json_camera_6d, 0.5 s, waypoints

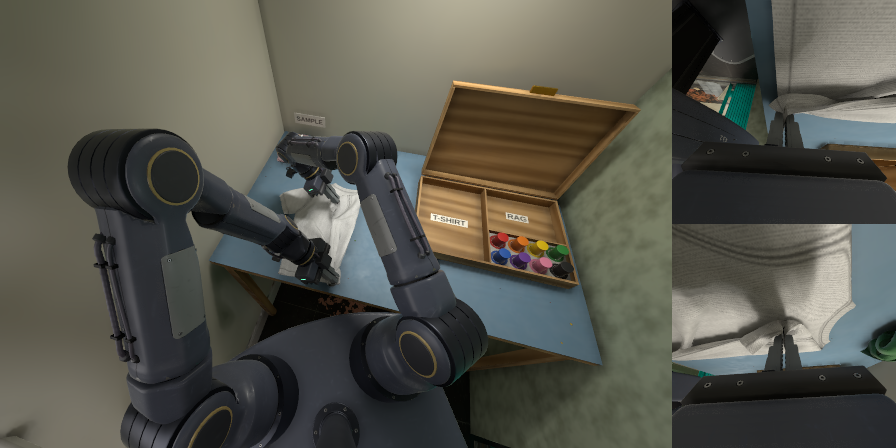R -3 -87 849, 55 57 61, 26 -81 52, 4. L -6 149 703, 55 57 61, 26 -81 52, 3. Base. Head -15 57. Camera 705, 0 -54 -84
{"right": {"position": [-0.003, -0.087, 0.849], "rotation": [-0.795, 0.125, 0.594, 0.262, -0.812, 0.521], "gripper": 0.004}, "left": {"position": [-0.006, 0.149, 0.703], "rotation": [-0.796, 0.124, 0.592, 0.263, -0.811, 0.523], "gripper": 0.003}, "base": [0.000, 0.000, 0.000], "head": [-0.261, 0.995]}

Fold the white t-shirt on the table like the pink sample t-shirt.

{"right": {"position": [0.028, -0.097, 0.819], "rotation": [-0.859, 0.051, 0.510, 0.261, -0.812, 0.521], "gripper": 0.001}, "left": {"position": [0.013, 0.149, 0.687], "rotation": [-0.859, 0.053, 0.508, 0.263, -0.807, 0.528], "gripper": 0.002}, "base": [0.000, 0.000, 0.000], "head": [-0.259, 0.995]}
